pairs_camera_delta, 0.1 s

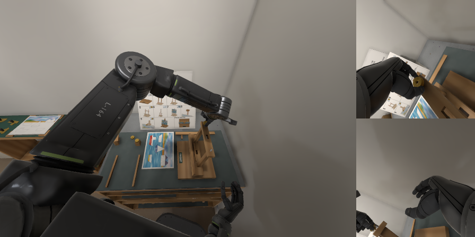R 201 259 466, -1 -83 56, 99 6 12, 36, tips 13 15 105, 18 64 105, 3 63 105, -11 64 102, -23 66 92. L 144 22 614, -24 67 70, -25 66 -71, 11, tips 14 -23 104, 14 -55 105, 5 -38 52, -9 -36 47, -18 -35 43. Base. Head 17 46. Camera 722, 0 -69 -72

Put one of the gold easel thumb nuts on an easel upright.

R: position x=-35 y=-10 z=+35 rotation rx=-11.0 ry=-2.5 rz=-0.4 thumb thumb_x=+0 thumb_y=+0 thumb_z=+0 little little_x=+0 little_y=+0 little_z=+0 | L: position x=-1 y=+0 z=+1 rotation rx=-5.0 ry=+15.2 rz=+15.2 grip=-11 thumb thumb_x=+3 thumb_y=-21 thumb_z=-7 index index_x=+2 index_y=+21 index_z=-8 middle middle_x=+0 middle_y=+0 middle_z=+0 ring ring_x=+0 ring_y=+0 ring_z=+0 little little_x=+0 little_y=+0 little_z=+0 | base forward=+0 left=+0 turn_left=+0.0
